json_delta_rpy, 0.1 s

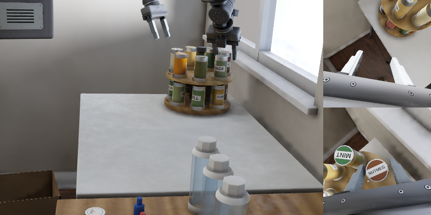R 767 -4 191, 38 42 -83, 75 -67 0, 56. L 625 273 219, 23 -37 -90, -84 -54 0, 64. Camera -64 -1497 514, 35 89 -30, 93 -36 5

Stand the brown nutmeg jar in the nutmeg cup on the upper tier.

{"right": {"position": {"x": -4.9, "y": -7.5, "z": 12.4}, "rotation": {"roll": -0.2, "pitch": 0.3, "yaw": 0.2}}}
